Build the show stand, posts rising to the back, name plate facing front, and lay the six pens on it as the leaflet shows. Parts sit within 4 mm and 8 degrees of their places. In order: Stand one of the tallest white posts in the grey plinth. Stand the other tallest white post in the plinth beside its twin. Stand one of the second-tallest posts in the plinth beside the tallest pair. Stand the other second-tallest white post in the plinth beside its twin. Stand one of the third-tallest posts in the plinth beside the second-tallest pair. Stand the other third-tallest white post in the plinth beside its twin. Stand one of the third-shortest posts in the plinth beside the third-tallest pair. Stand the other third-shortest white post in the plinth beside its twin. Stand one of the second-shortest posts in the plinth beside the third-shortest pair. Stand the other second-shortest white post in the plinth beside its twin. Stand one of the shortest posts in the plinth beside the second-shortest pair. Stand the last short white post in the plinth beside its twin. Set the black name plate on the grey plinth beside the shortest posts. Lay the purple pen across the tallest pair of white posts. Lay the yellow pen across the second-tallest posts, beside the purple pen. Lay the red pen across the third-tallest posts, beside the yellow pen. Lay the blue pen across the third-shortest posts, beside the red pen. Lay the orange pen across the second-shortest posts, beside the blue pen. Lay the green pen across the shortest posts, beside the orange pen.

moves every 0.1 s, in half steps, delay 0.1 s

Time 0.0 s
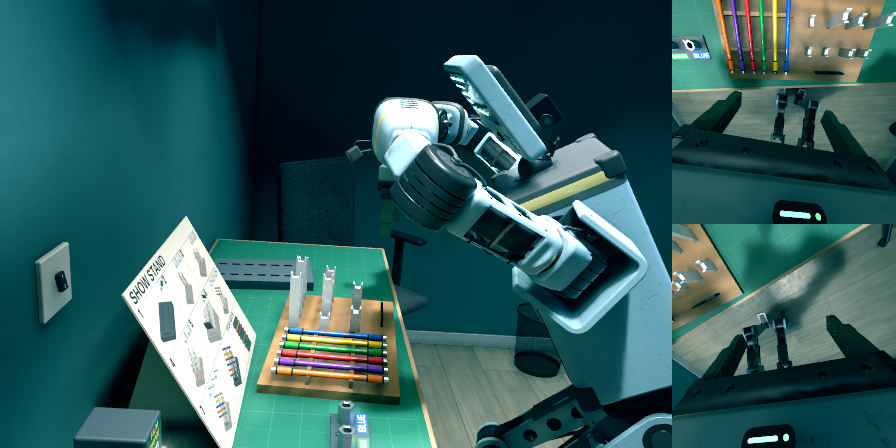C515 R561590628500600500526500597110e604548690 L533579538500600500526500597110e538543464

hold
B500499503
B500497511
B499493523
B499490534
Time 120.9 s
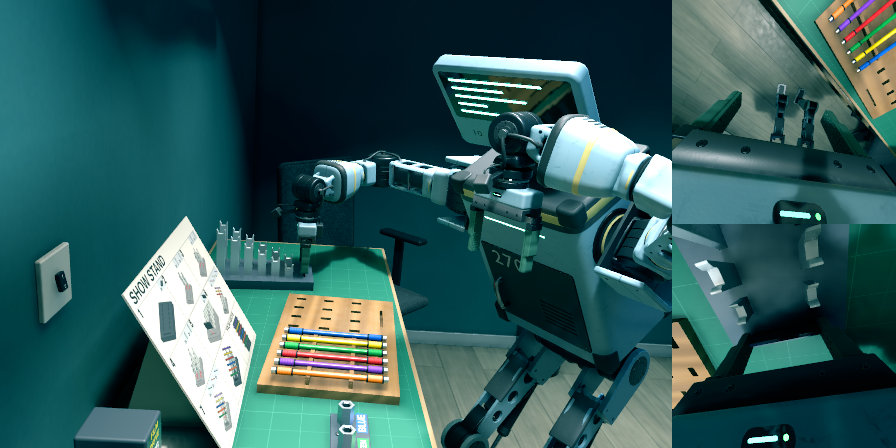C515 R488641643499600500491500600088e541579699 L576579499500600500448500585110e634543451

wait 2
R500504500
R500506500
R500508500
R500508500
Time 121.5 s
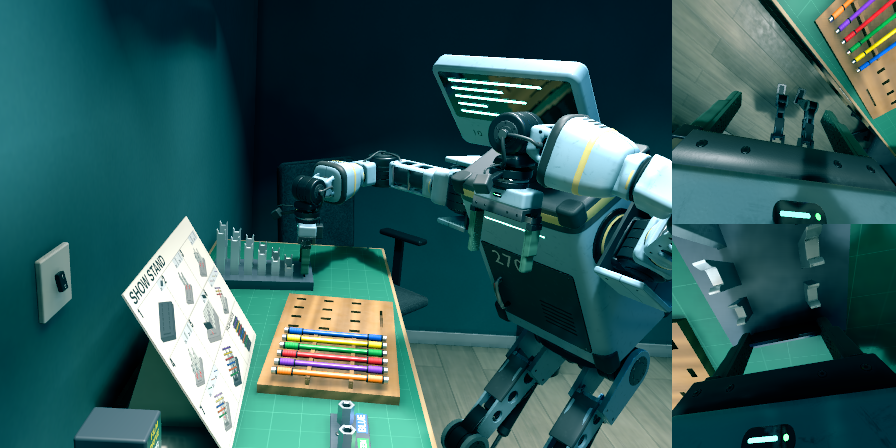C515 R488642643499600500491500600088e541579699 L576579499500600500448500585110e634543451

R500506500
hold
hold
R500502500500500500517
hold
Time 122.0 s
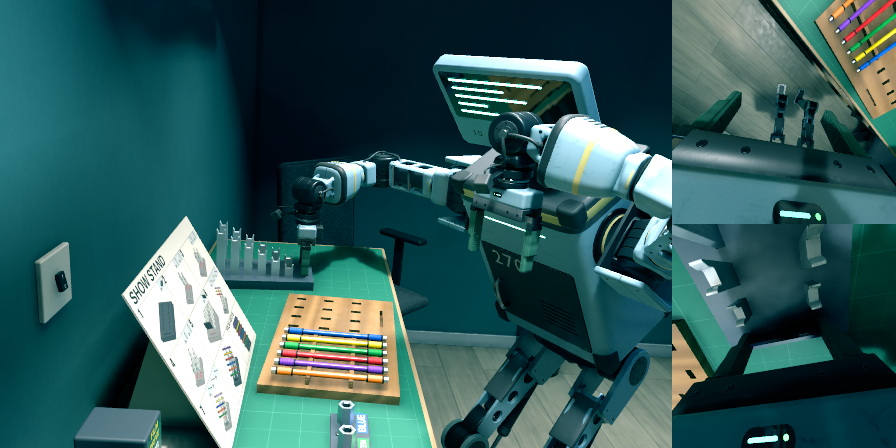C515 R488642643499600500491500600088e541579699 L576579499500600500448500585110e634543451

hold
hold
hold
hold
R500486500
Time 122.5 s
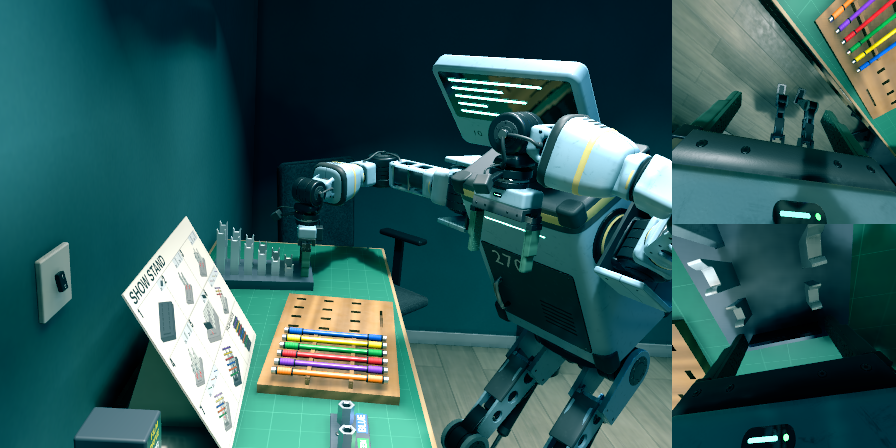C515 R488643643499600500491500600105e541579699 L576579499500600500448500585110e634543451

R500472500
R500458500
R501448497
R504442479
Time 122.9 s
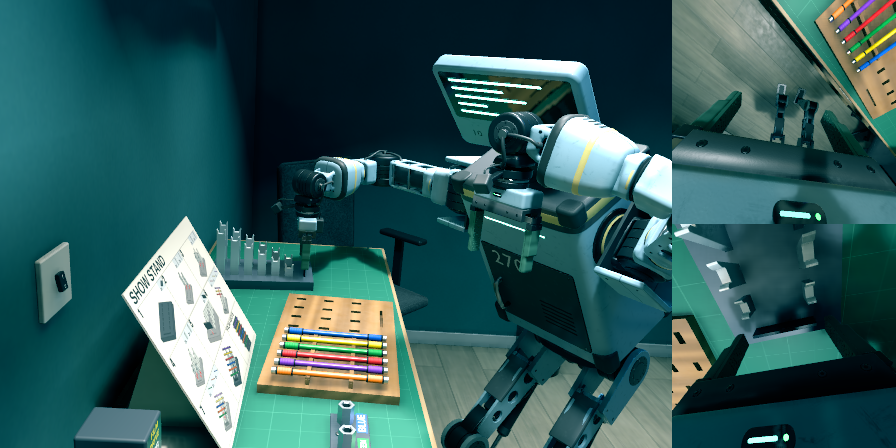C515 R488634643499600500491500600105e541578699 L576579499500600500448500585110e634543451

R507442456502500499460
R511452428502500499460
R514464406500502500460e447480454 Le498500501
R517472392498504501460
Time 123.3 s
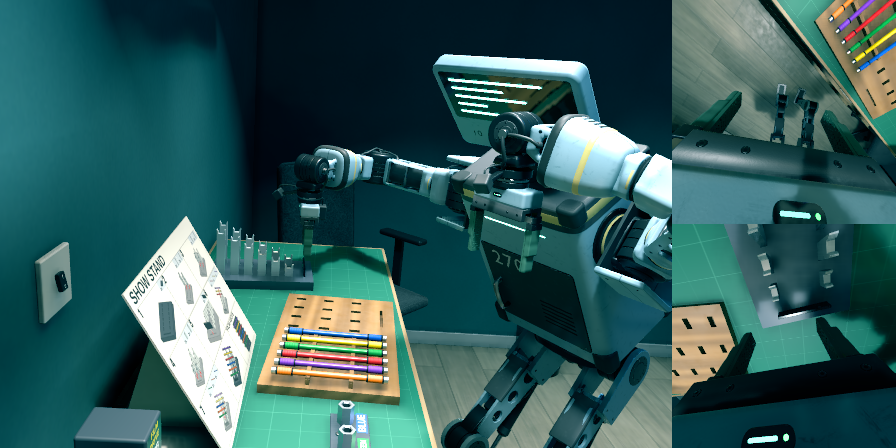C515 R490624629499600500491500600070e533576692 L576579499500600500448500585110e634543451

R516478390499504503460
R518488389501504502468
R518490389
R518492389498504501500
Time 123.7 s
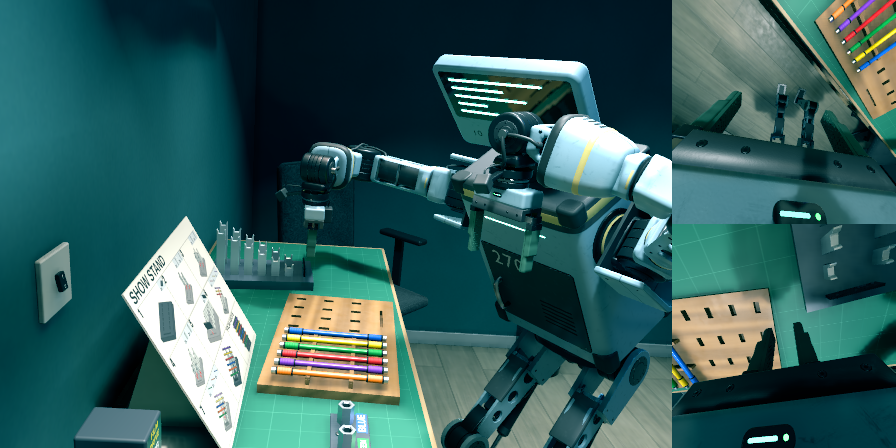C515 R493620605497600501494499600023e520572677 L576579499500600500448500585110e634543451

R517494388497504502500e455478413
R517498388499504503500
R518500389499504503500
R518502389498504501500
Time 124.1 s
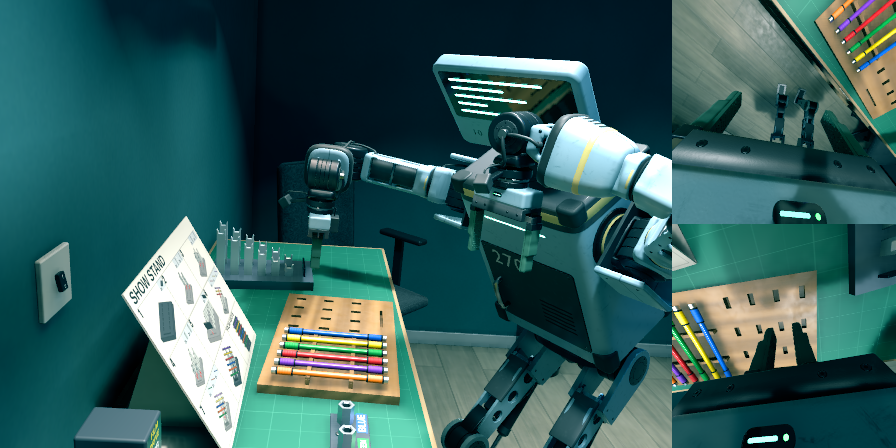C515 R497620582496600501497499600023e511568657 L576579499500600500448500585110e634543451

R518502389498504501500
R520506388499504503500e484492395
R518508389499504503500e492488393
R518508389499504503500
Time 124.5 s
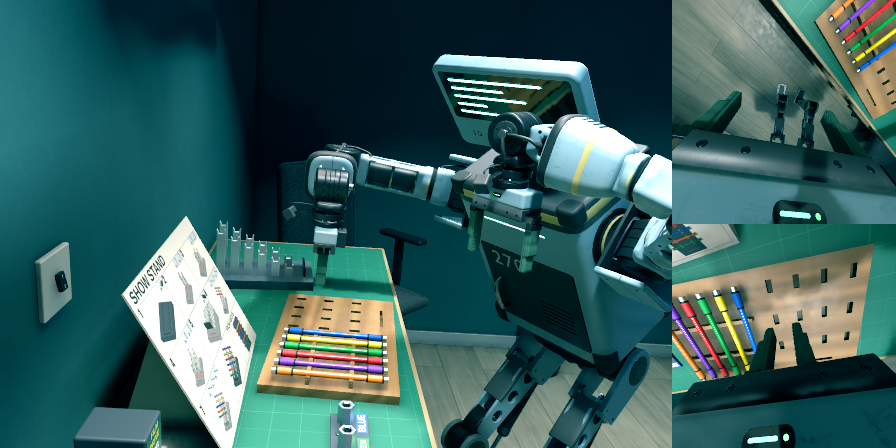C515 R500621558494600501501499600023e507566634 L576580499500600500448500585110e634543451

R518510389497504502500
R519516391497504502500
R516518390499504503500
R517522392499504503500
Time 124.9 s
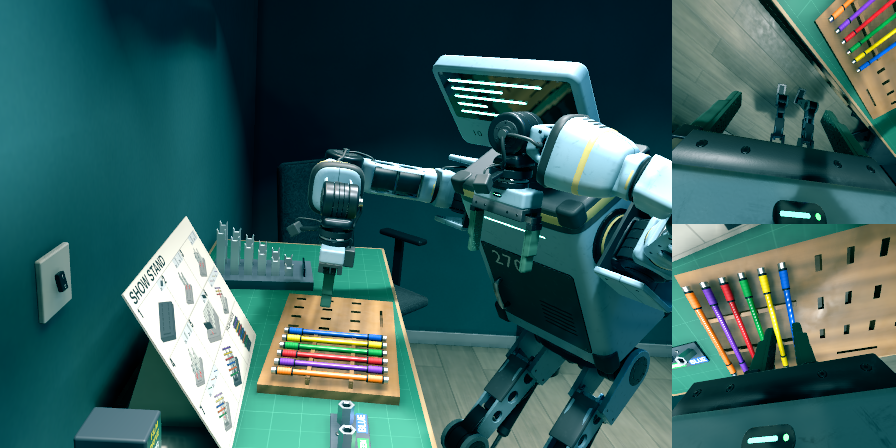C515 R503624534493600501504499600023e509568610 L576579499500600500448500585110e634543451

R518526394499504503500
R515532403
R513538416
R509538444
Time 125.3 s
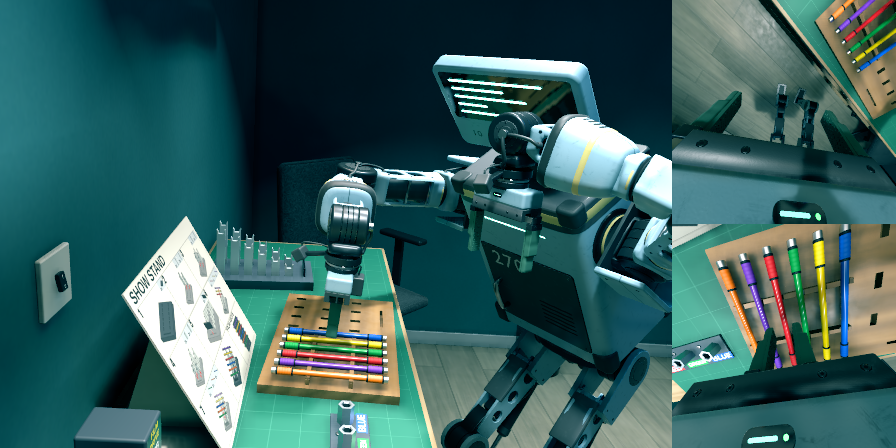C515 R507630513492600501506499600023e518572589 L576579499500600500448500585110e634543451

R505536469
R499522487
hold
hold
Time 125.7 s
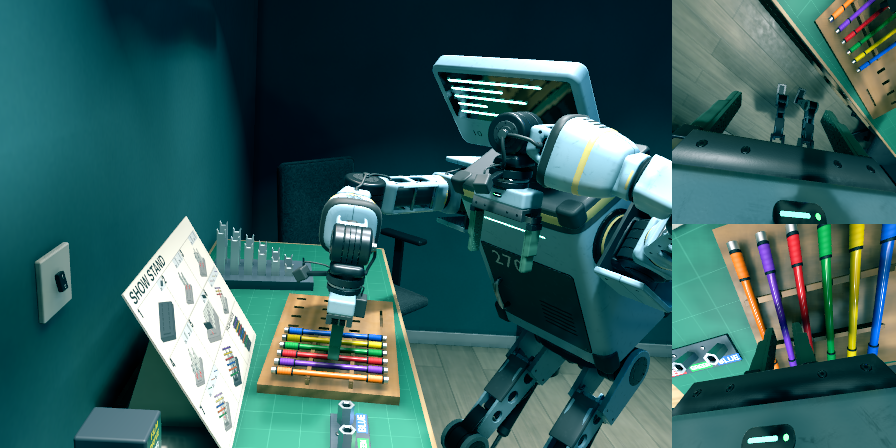C515 R507635509491600501506500600023e520575584 L576579499500600500448500585110e634543451

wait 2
R496504500501500502500
R493512500502500503500
R496524500
R498530501
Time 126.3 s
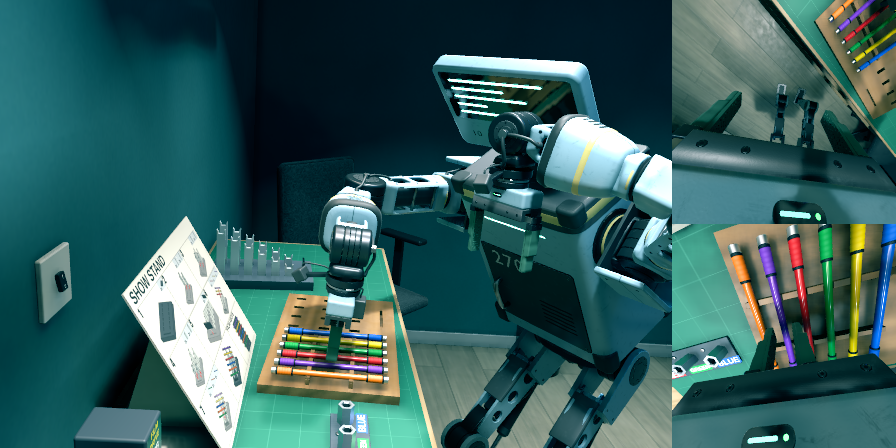C515 R506637509490599501505499600023e521576584 L576579499500600500448500585110e634543451

R498528501
R498522501
R500516500
R500510500
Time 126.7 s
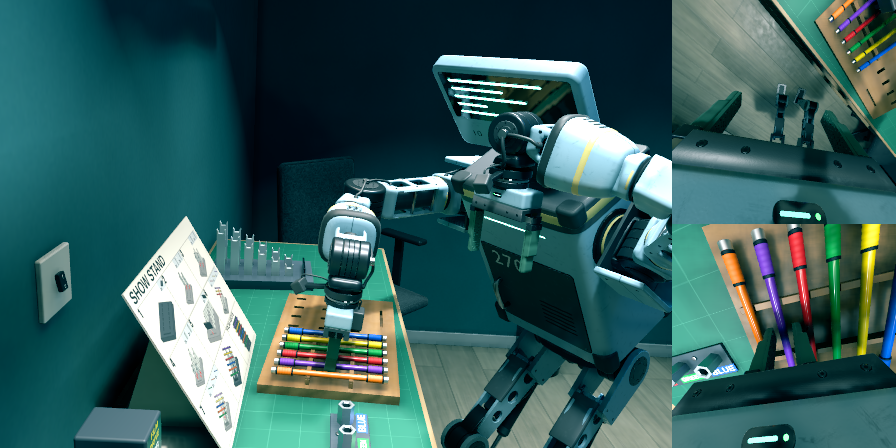C515 R506642509490599502506499600023e521579584 L576579499500600500448500585110e634543451

R500506500
hold
hold
R500500500500500500476
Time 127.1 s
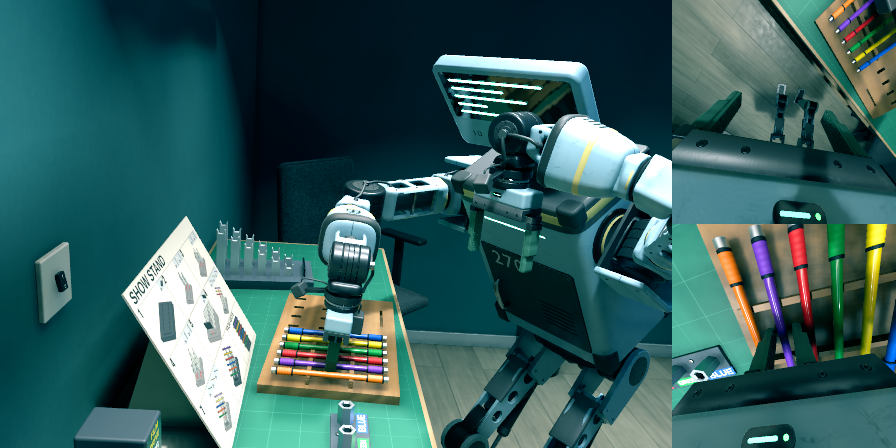C515 R506643509490599502506499600023e521579584 L576579499500600500448500585110e634543451

hold
hold
hold
hold
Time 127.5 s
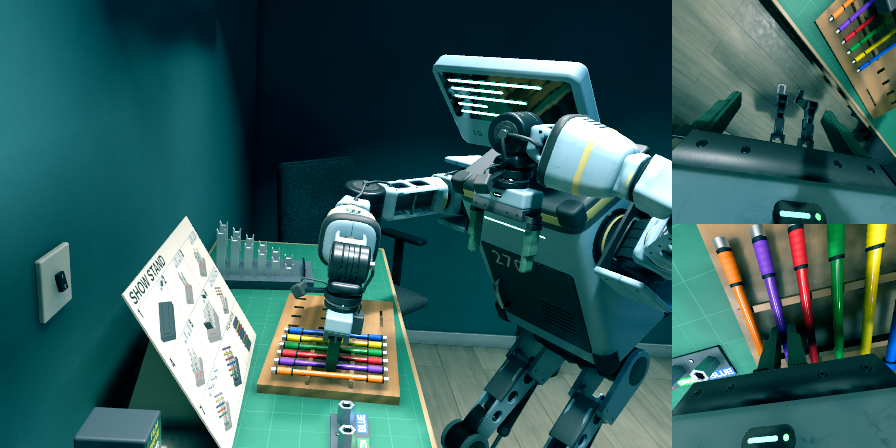C515 R506643509490599502506499600009e521579584 L576579499500600500448500585110e634543451

hold
R500484500
R496468500500502500500
R474456506498510501500
R448452519499518503500
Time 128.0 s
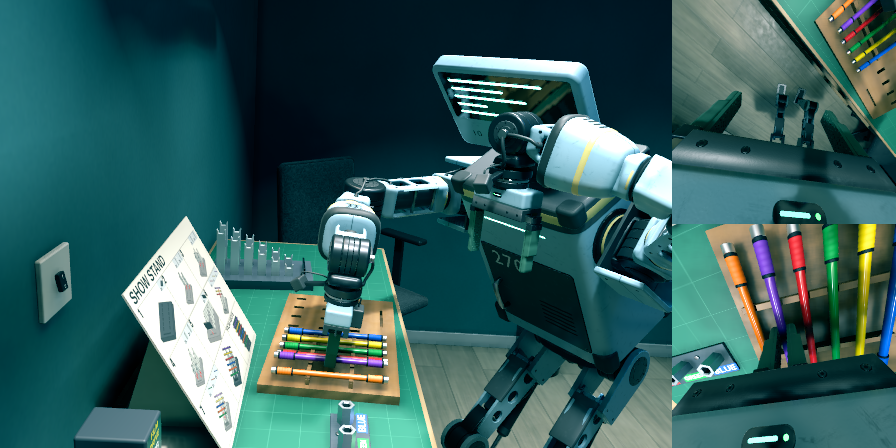C515 R504637509489599501509500600009e520577584 L576579499500600500448500585110e634543451

R431448541498526504500
R426448560498530504500
R427452576498530504500
R432456582498530504500e469466574
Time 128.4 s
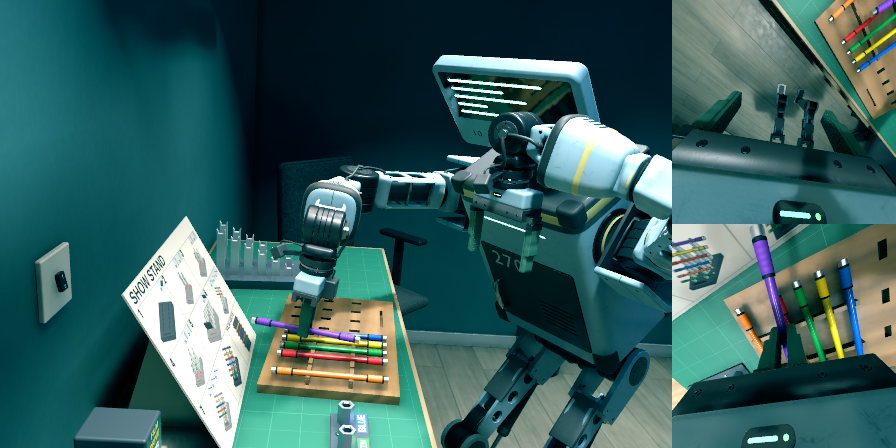C515 R489627521487599502529502596009e515571595 L576579499500600500448500585110e634543451

R435462587498530504500e471472577
R439464590498530504500e475478580
R441468593498530504500
R443468596498532504500
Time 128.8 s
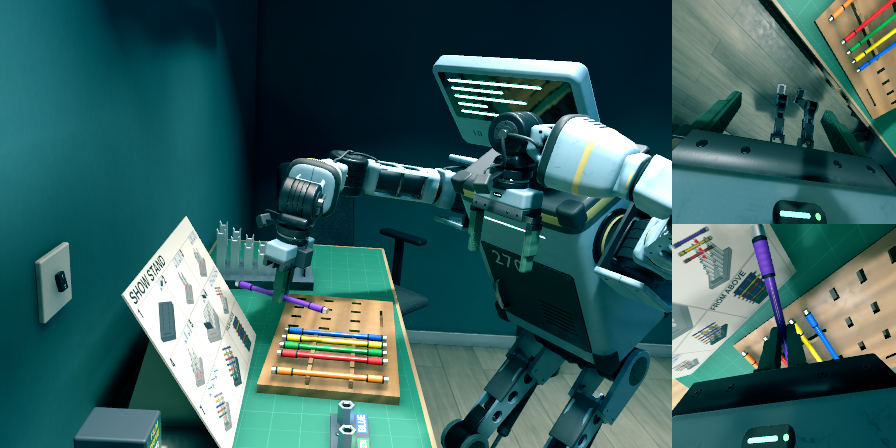C515 R476619540484599503549505587009e509566612 L576579499500600500448500585110e634543451

R444470598497532507500
R447474599497530507500
R447476599496530505500
R448476601496530505500
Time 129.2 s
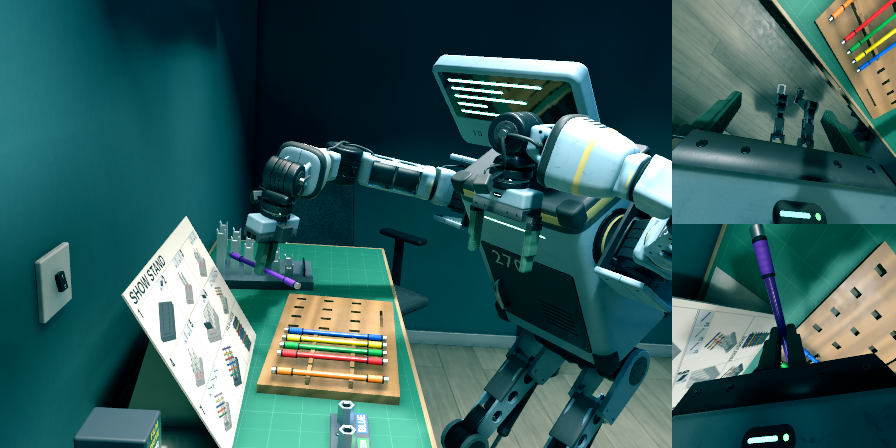C515 R465613562481598504568510573009e507564629 L576579499500600500448500585110e634543451

R449478602496530505500
R449480602496530505500
R451482601496530505500e511490566
R452482603496530505500e512496563
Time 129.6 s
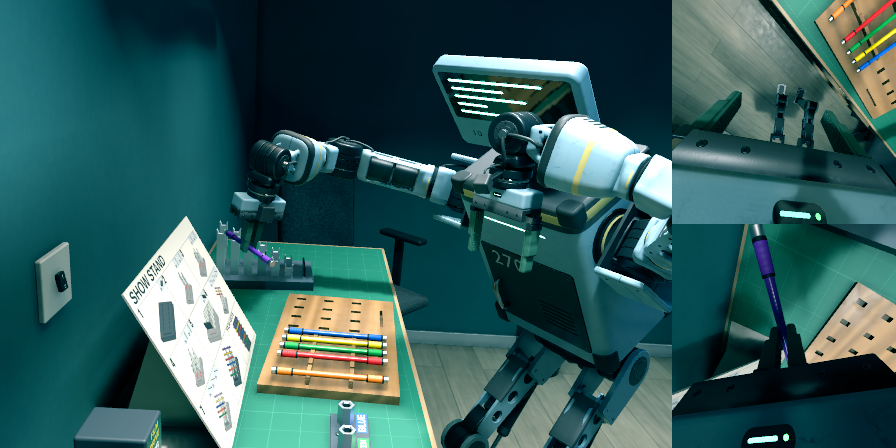C515 R453608587478597505583516553009e509563645 L576580499500600500448500585110e634543451

R453484605496530505500e512504560
R453488605494530506500e512504556
R453492605494530506500e514504552
R456490605494530506500e513502546
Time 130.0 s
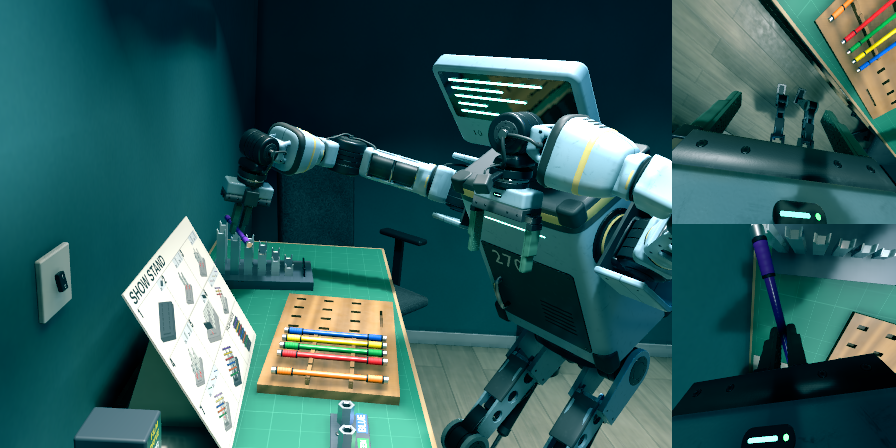C515 R443606609476597506592521533009e512563657 L576580499500600500448500585110e634543451

R457496607494530506500
R456500605494530506500
R459510599496526505500
R465518586496518505500
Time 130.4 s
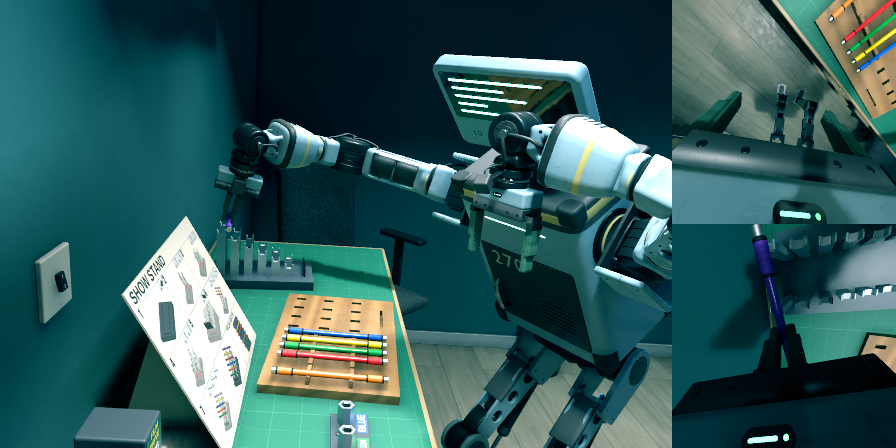C515 R435606629474596507596525514009e514565665 L576579499500600500448500585110e634543451

R476524561498510504500
R486528536
R493520516
hold
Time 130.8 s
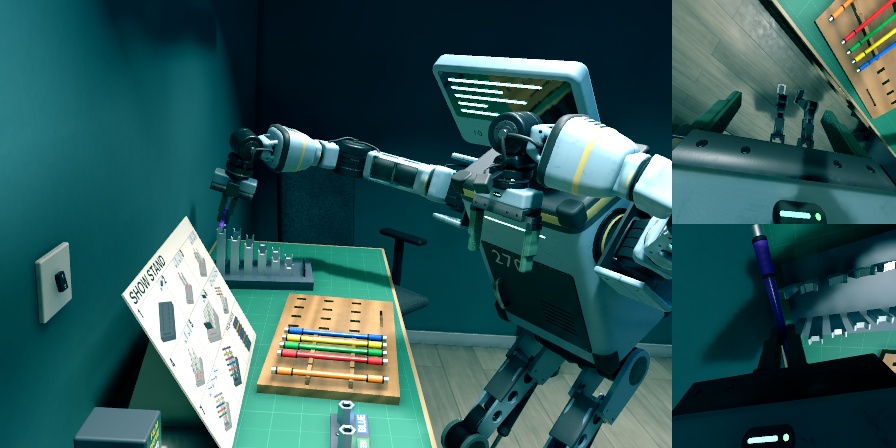C515 R432611638473596507596526510009e515568668 L576579499500600500448500585110e634543451

hold
hold
R498510501501500497500
R498520504
R499524503
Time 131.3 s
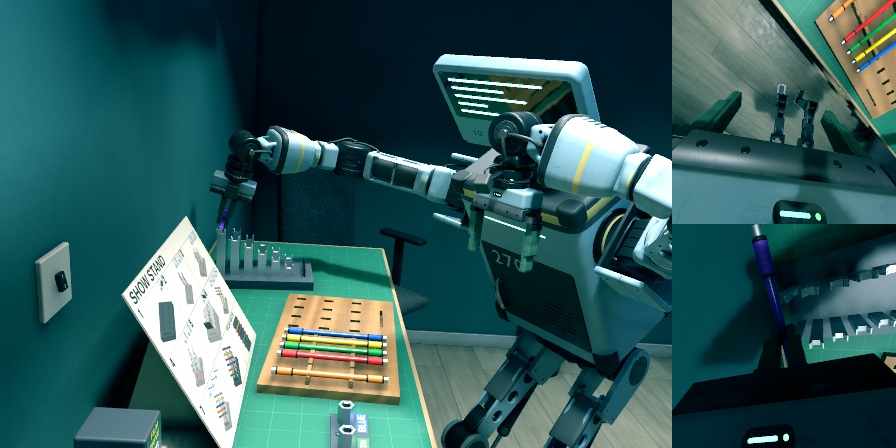C515 R432613639474596507596525510009e515569667 L576579499500600500448500585110e634543451

R501518502
R500512500
R500510500
hold
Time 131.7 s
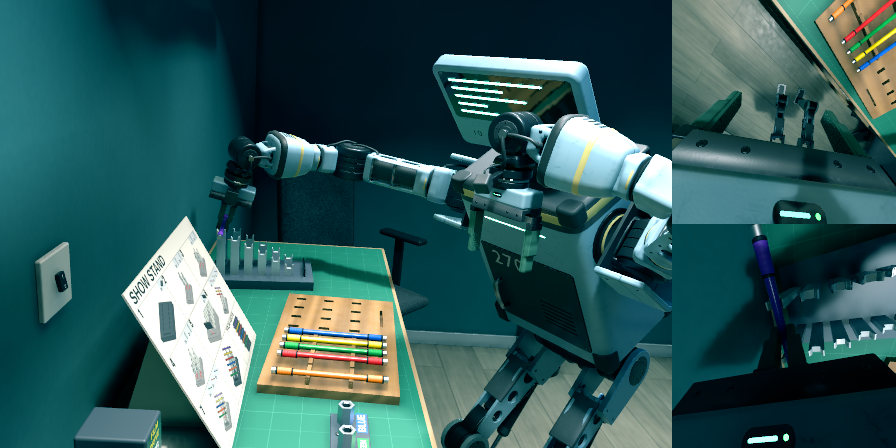C515 R432617639474596507596525510009e515570668 L576579499500600500448500585110e634543451

hold
hold
R500500500500502500512
hold
hold
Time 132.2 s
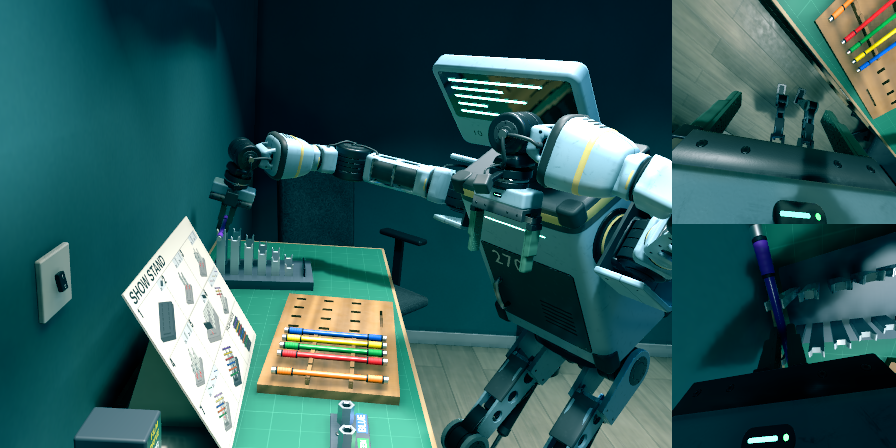C515 R432617639474596508596525509009e515570668 L576579499500600500448500585110e634543451

hold
hold
hold
hold
hold
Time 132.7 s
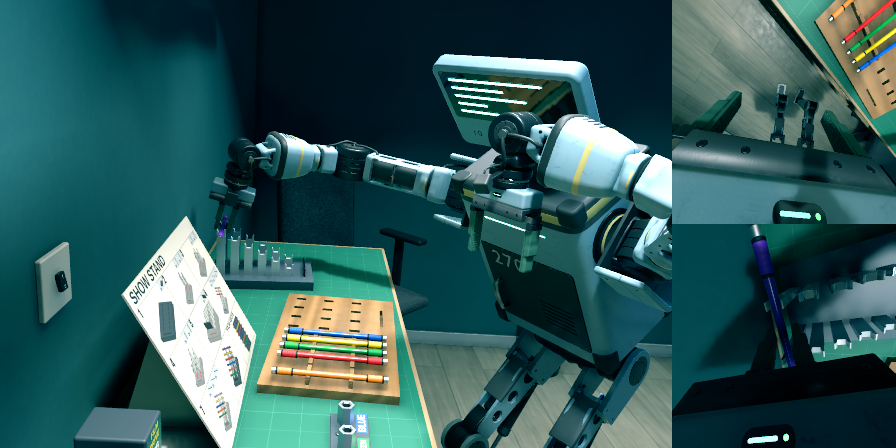C515 R432617639474596508596525509021e515570668 L576579499500600500448500585110e634543451

hold
hold
R503484501
R509466499500498500500
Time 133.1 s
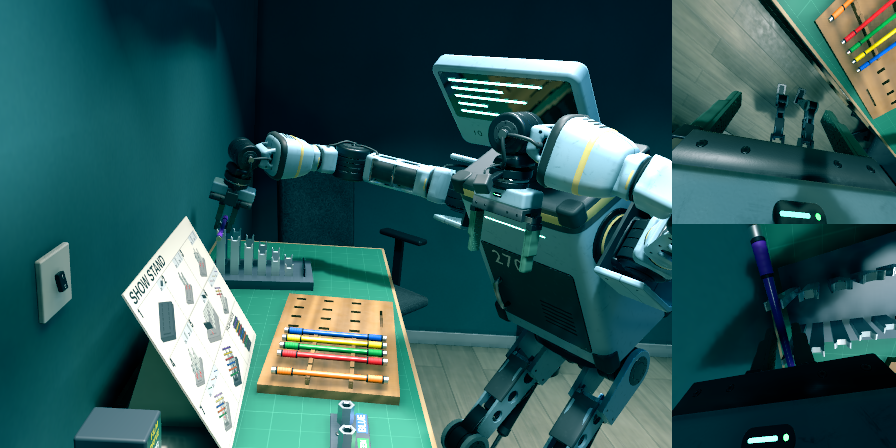C515 R432616639474596508596525509021e515570668 L576579499500600500448500585110e634543451

R514448492501490497500
R519436482504482495503
R534434459506474494500e503468493
R549442438506472494500
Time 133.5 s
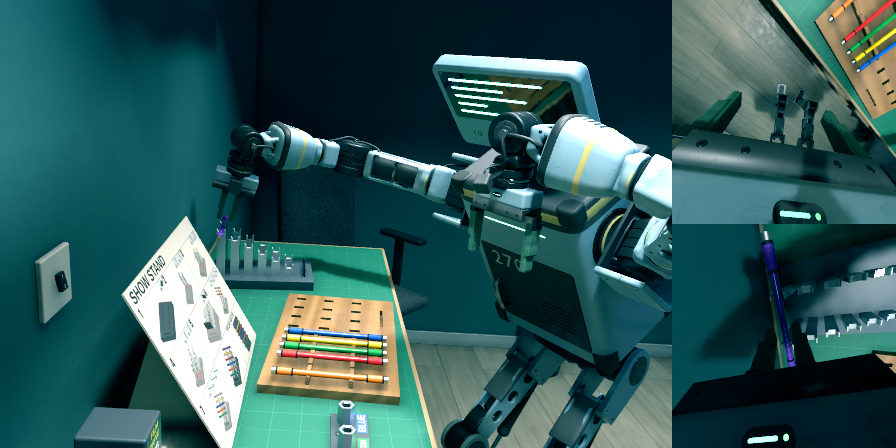C515 R435605636475597507596523518024e516565667 L576579499500600500448500585110e634543451

R561458427506470494500
R565472422506470494500
R568484418506470494500
R568492415506470494500
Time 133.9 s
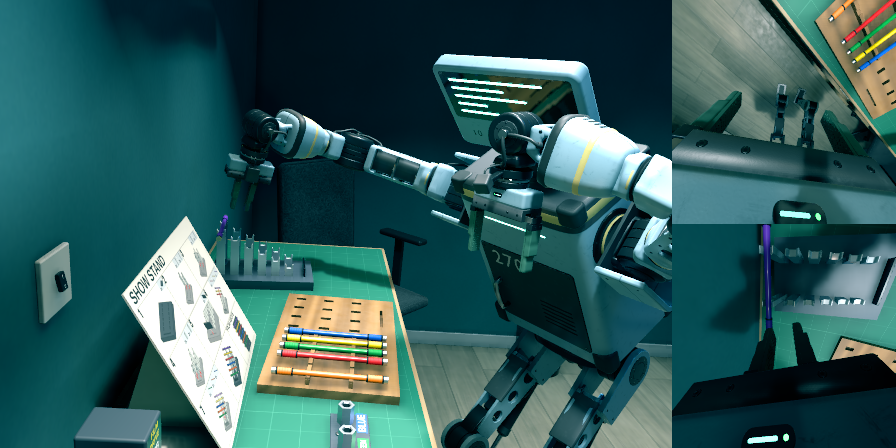C515 R448596620477597506590518540024e516562666 L576579499500600500448500585110e634543451

R569498413506470494500
R568502415503470493500e492488475
R567508414503468493500e491486468
R567510416503470493500
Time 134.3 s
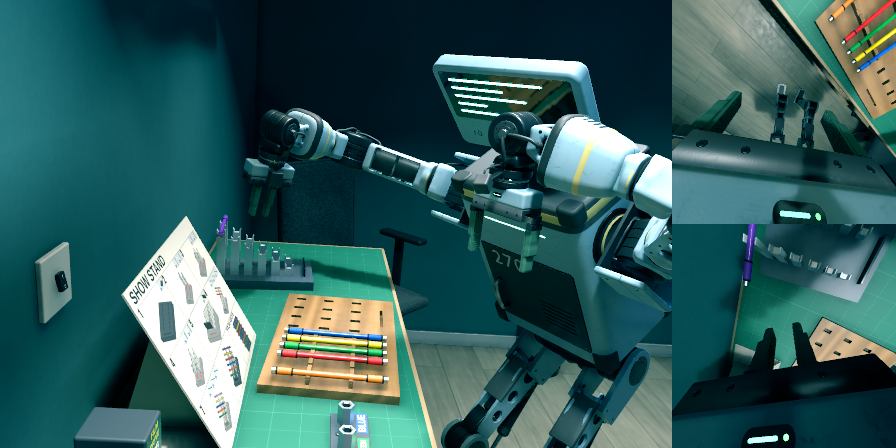C515 R463596602480598505579513560024e514559661 L576580499500600500448500585110e634543451

R567514414503470493500
R566518415504470495500
R566522415504468495500
R564524416503468493500e488496444
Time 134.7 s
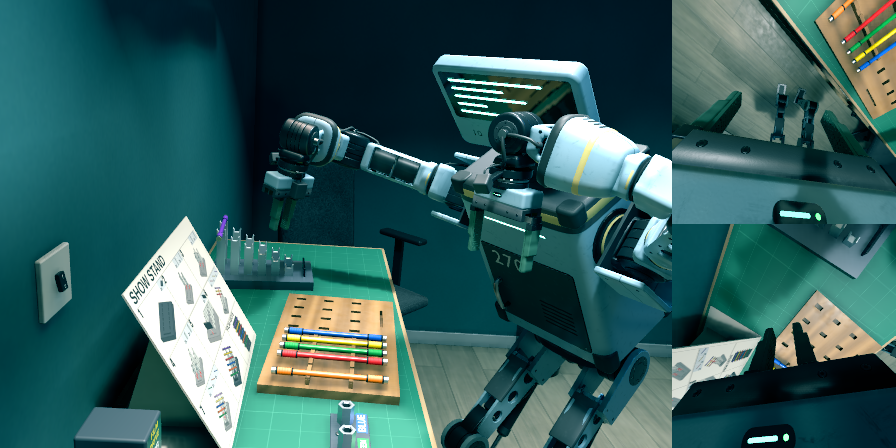C515 R477600583483598504564508577024e511559651 L576579499500600500448500585110e634543451

R564526416503470493500e490492441
R562528417501470495500
R563534418501470495500
R560538418502470496500
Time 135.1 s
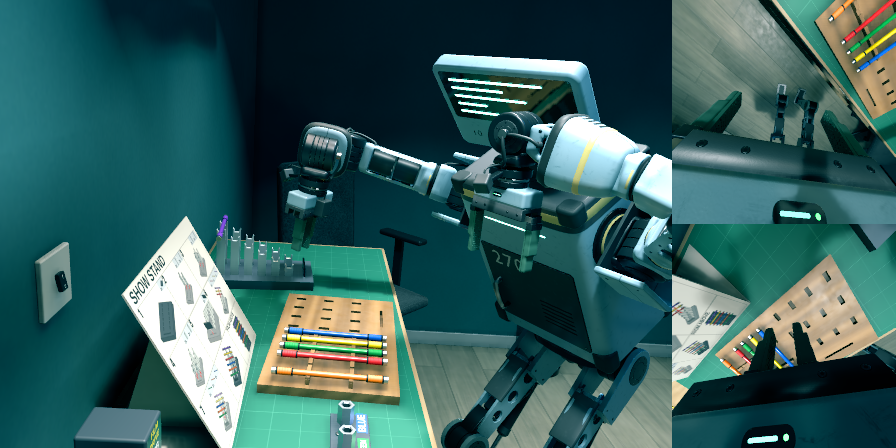C515 R490605565486599503545504589024e509559637 L576579499500600500448500585110e634543451

R558544417502468496500
R554548419501468495500
R550554424501470495500
R545562427500470496500e504526432
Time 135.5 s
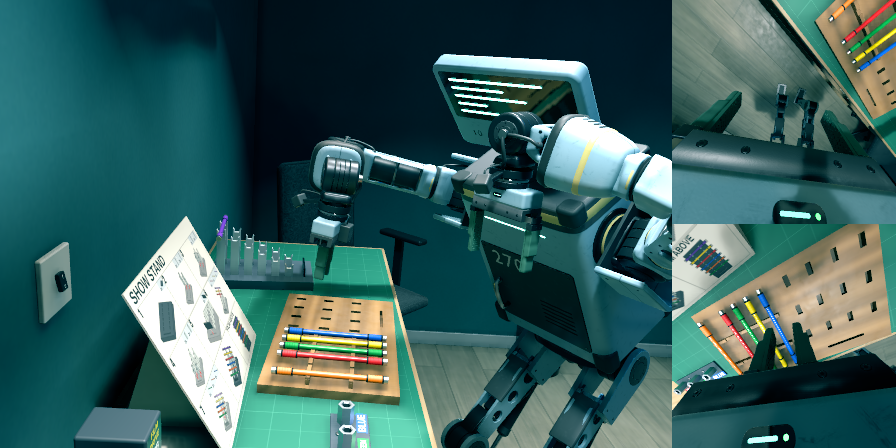C515 R502615547489599502523501597024e508563621 L576579499500600500448500585110e634543451

R533570438501474497500e504528440
R520570451501480497500
R506560471499490498500
R496544486
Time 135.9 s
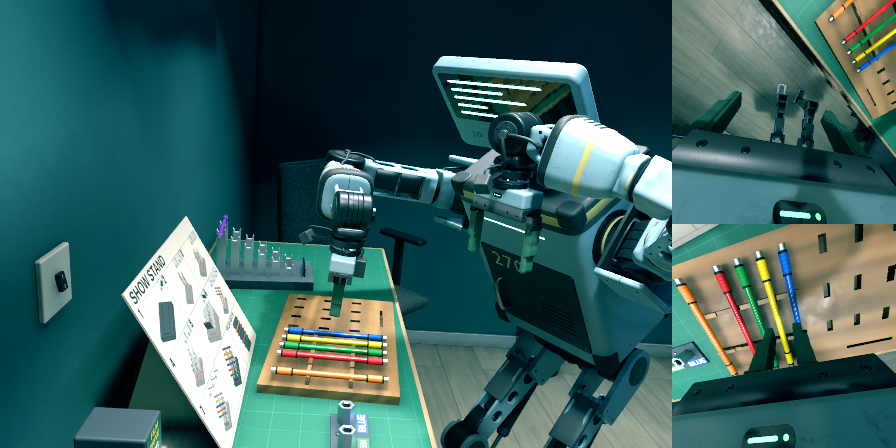C515 R508629535492600501506499600024e509570611 L576579498500600500448500585110e634544451

R495524496
hold
hold
hold
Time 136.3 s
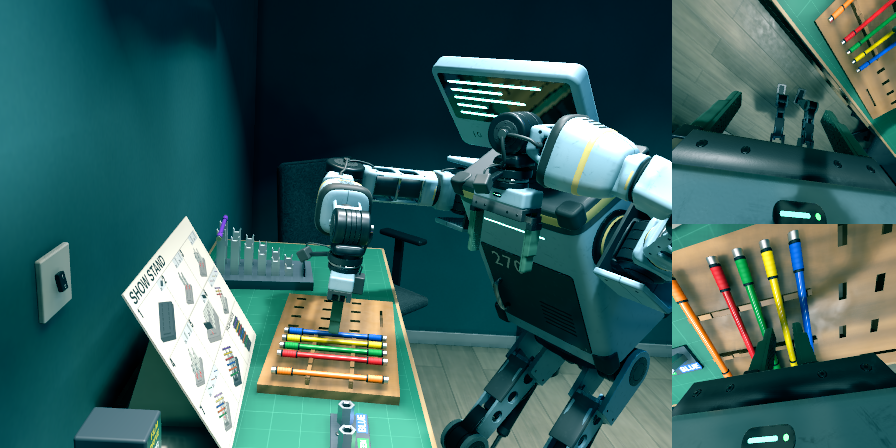C515 R508634534491600501506500600024e509572610 L576579499500600500448500585110e634544451

hold
R500518500501500502500
R503536501502500503500
R503542501
R501534502
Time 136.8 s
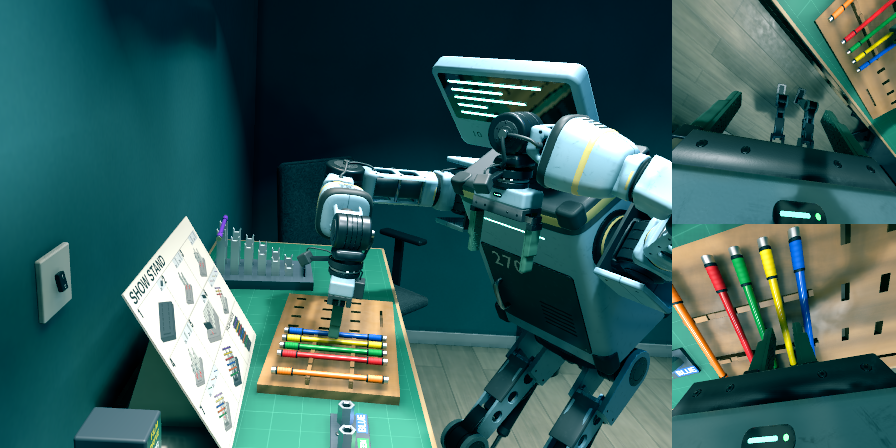C515 R508640534490599502506499600024e509574609 L576579499500600500448500585110e634544451

R500524500
R500514500
hold
hold
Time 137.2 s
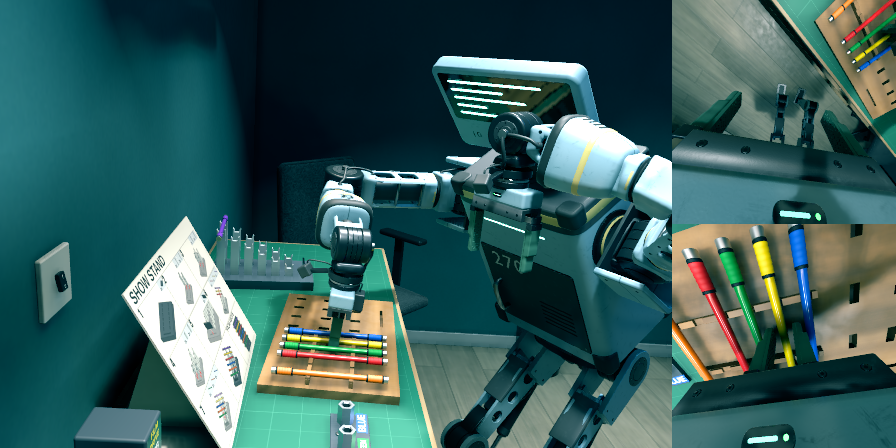C515 R508643534490599501506499600024e509576609 L576579499500600500448500585110e634544451

R500500500500500500476
hold
hold
hold
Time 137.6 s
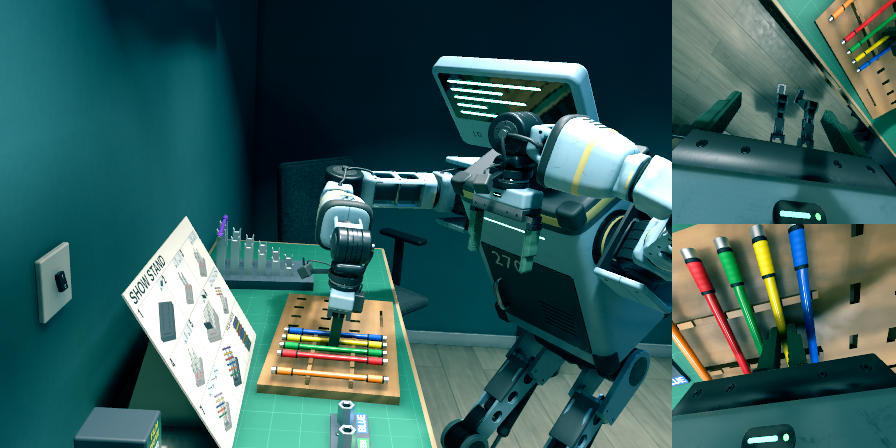C515 R508643534490599501506499600009e509576609 L576579499500600500448500585110e634544451

hold
hold
R500484500
R496468500500502500500
R475456505500510500500
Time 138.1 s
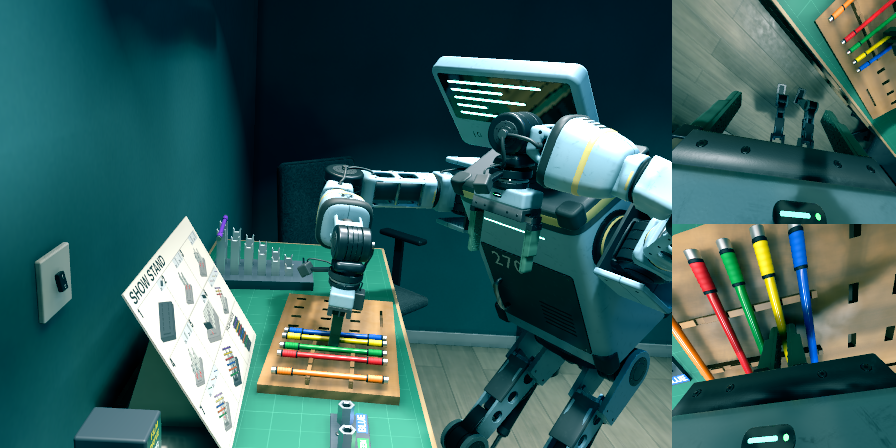C515 R508640534490599501506499600009e509575609 L576579499500600500448500585110e634544451

R453454514499520498500
R435452532499528498500
R429452549499532498500
R430452562499532498500e493474555
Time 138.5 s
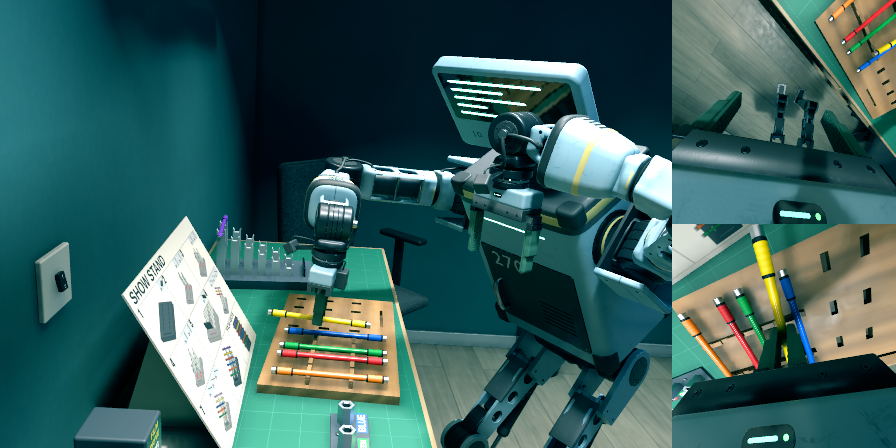C515 R495630541491600502525500597009e508570616 L576579499500600500448500585110e634544451

R435456571499532498500e495474561
R438462579500534500500
R440468582502534499500
R441468584502534499500
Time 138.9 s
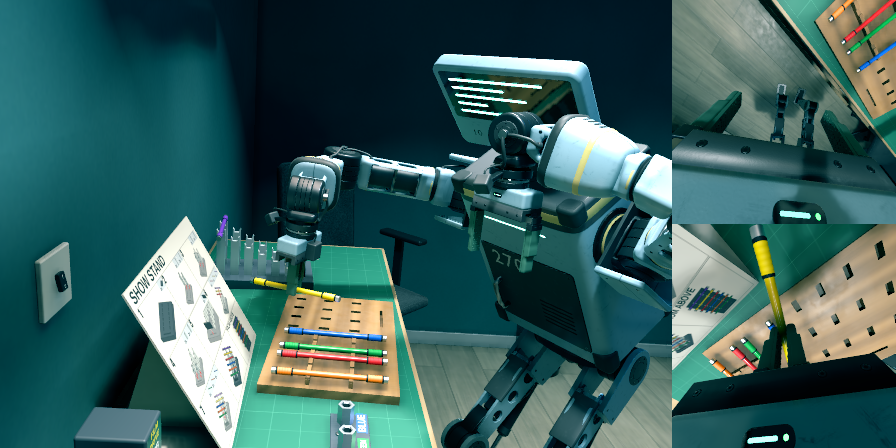C515 R482621557493600504548500588009e507566629 L576580499500600500448500585110e634543451

R444470587500534500500
R448474589500532500500
R446474590500532500500
R449476591502534499500
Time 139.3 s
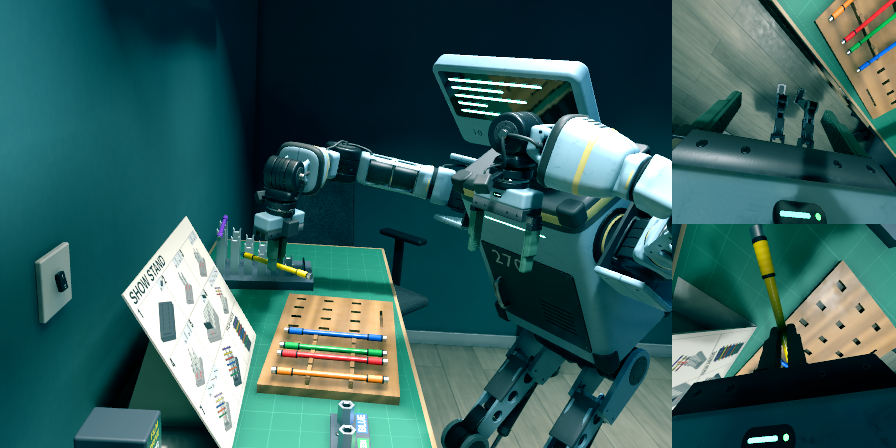C515 R471615576494600505568500574009e508565642 L576579499500600500448500585110e634543451

R450478592502534499500e510488548
R450482592502534499500
R451482594500534500500
R454486595501532502500
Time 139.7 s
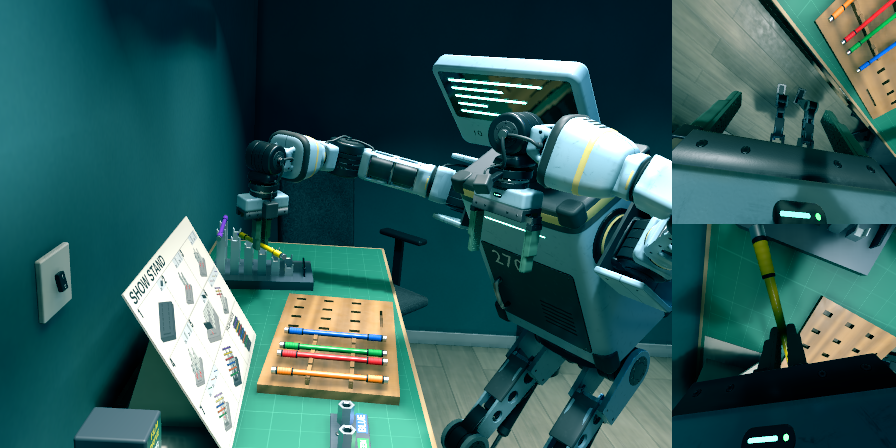C515 R460611596497600507584499554009e510564652 L576579499500600500448500585110e634543451

R454488595503532501500
R454490595503534501500
R455494597503534501500
R458500597501534502500
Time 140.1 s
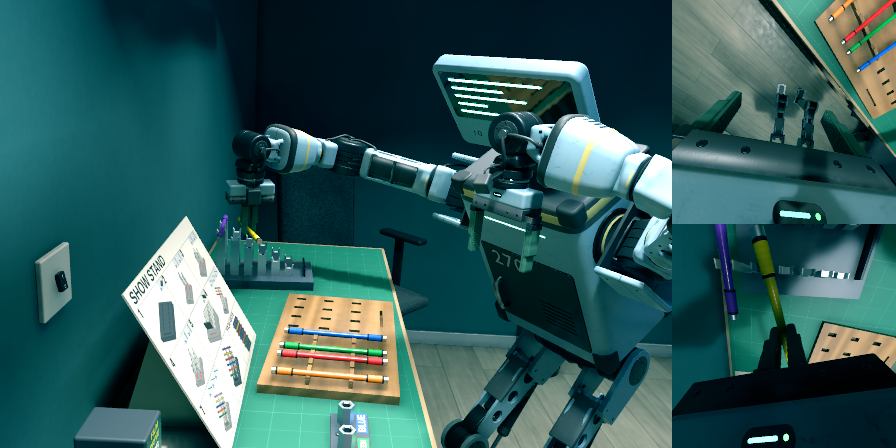C515 R451609617498600509595499531009e512565658 L576579499500600500448500585110e634543451

R458506597501532502500
R462514588503528501500
R468520575503520501500
R477526551501512502500
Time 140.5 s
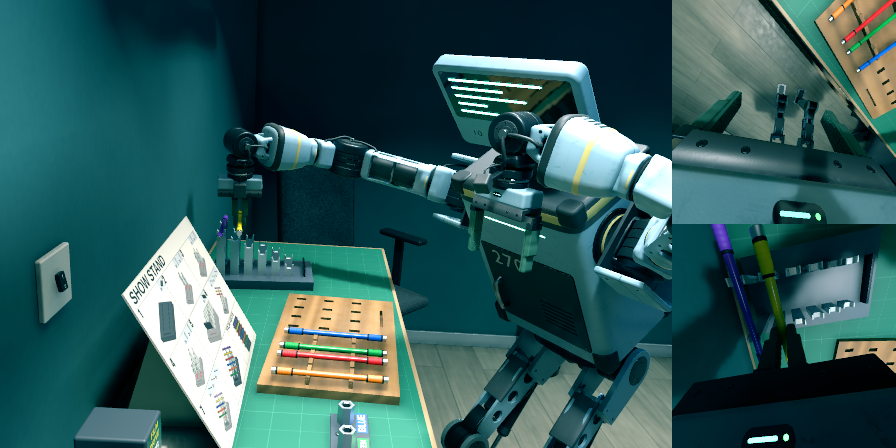C515 R443612636500600510599499511009e513567661 L576579499500600500448500585110e634543451

R487530529
R495520512
hold
hold
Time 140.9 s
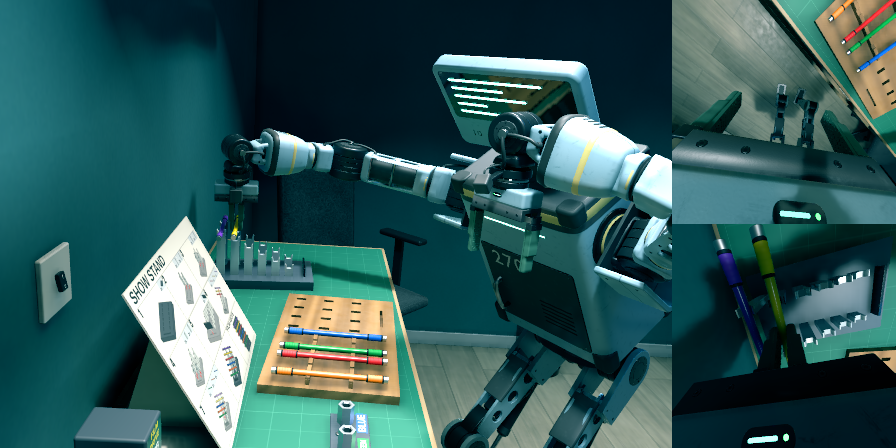C515 R441616640499600510600500509009e513568662 L576579499500600500448500585110e634543451

hold
R500512500502500499500e497496495
R498522501
R498522501
R500518500
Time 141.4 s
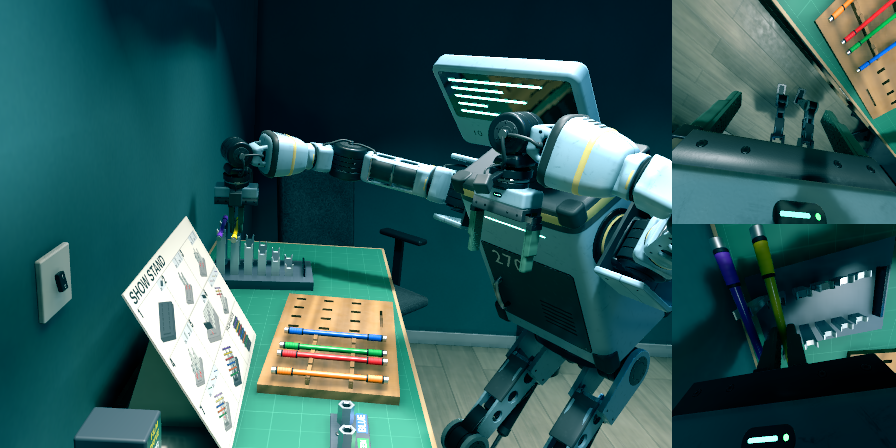C515 R441619640500599511600499509009e513569662 L576579499500600500448500585110e634543451

R500512500
R500508500
R500504500
hold
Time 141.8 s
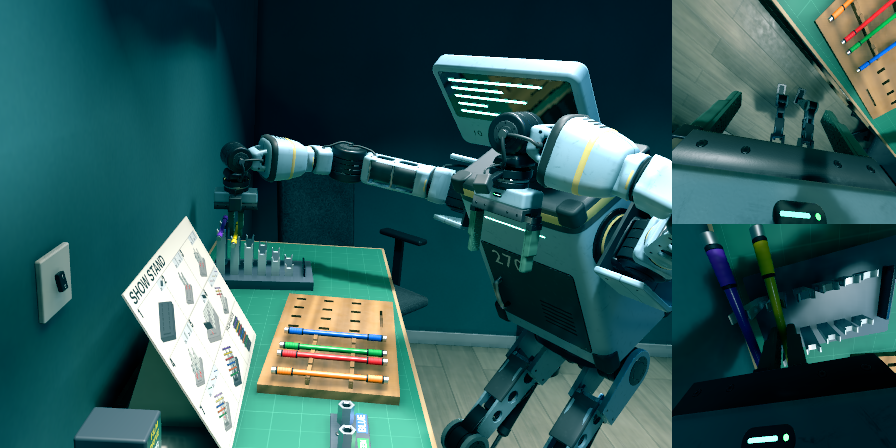C515 R441621640500599511600499509009e513570662 L576579499500600500448500585110e634543451

hold
R500500500500498500512
hold
hold
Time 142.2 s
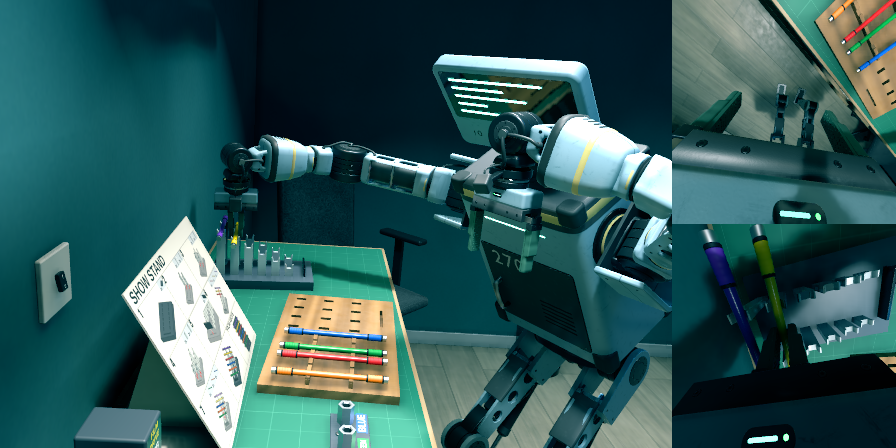C515 R441621640500599510599499510021e513570662 L576579499500600500448500585110e634543451

hold
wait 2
R500484500
R500466500
R502444499
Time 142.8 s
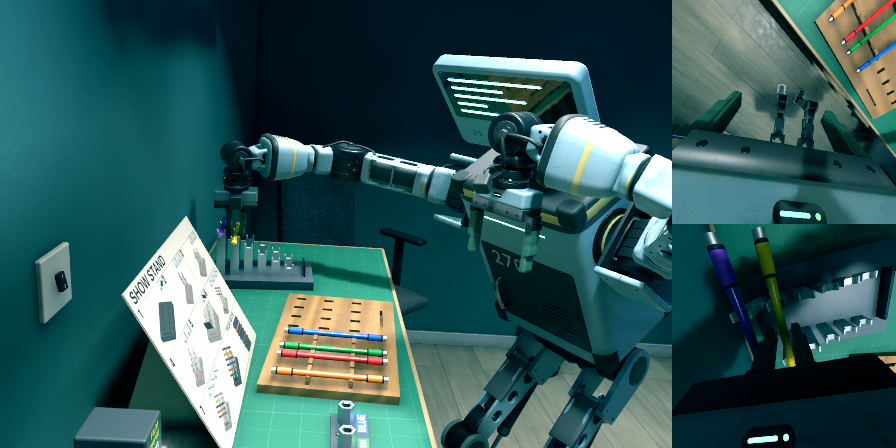C515 R441618640500599510599499510021e513568662 L576579499500600500448500585110e634543451

R505432492500500500503
R519432465
R536446435
R547466414
